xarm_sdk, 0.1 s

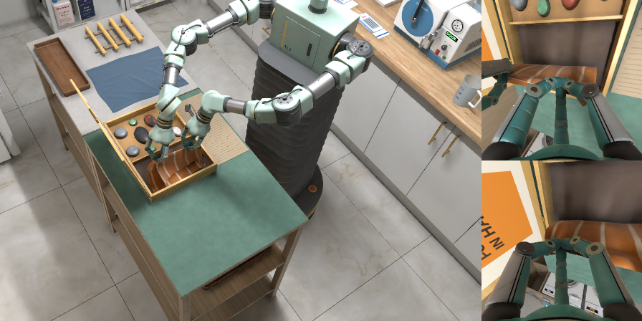R 711 -162 137, 38 10 -92, -66 72 -20, 1, tips 0 -10 145, 7 3 144, -8 3 144. L 581 -124 137, 33 -18 -92, -92 -29 -28, 0, tips 0 6 148, 6 -3 148, -8 -7 149. Base. Camera 1388 669 1604, -49 -33 -81, -65 76 9
right.set_servo_cartesian([710.9, -161.5, 137.2, -167.6, 19.9, -133.0])
right.set_gripper_position(6)
right.move_thumb(0.0, -9.6, 144.5)
right.move_index(7.0, 3.0, 143.8)
right.move_middle(-7.6, 3.3, 143.8)
left.set_servo_cartesian([581.1, -124.3, 136.9, -163.4, -15.2, -77.2])
left.set_gripper_position(0)
left.move_thumb(0.0, 5.7, 148.1)
left.move_index(6.2, -3.0, 148.0)
left.move_middle(-8.1, -6.5, 149.2)
base.move(0.0, 0.0, 0.0)

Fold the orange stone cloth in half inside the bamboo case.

right.set_servo_cartesian([704.8, -182.6, 114.9, -168.2, 21.1, -133.2])
right.set_gripper_position(0)
right.move_thumb(0.0, 1.3, 138.5)
right.move_index(-6.7, -3.8, 135.2)
right.move_middle(6.4, -3.6, 135.2)
left.set_servo_cartesian([575.8, -145.8, 115.1, -163.1, -15.0, -77.3])
left.set_gripper_position(108)
left.move_thumb(0.0, -12.6, 137.6)
left.move_index(-15.7, 9.3, 132.2)
left.move_middle(17.1, 9.8, 131.2)
base.move(0.0, -0.1, 0.0)
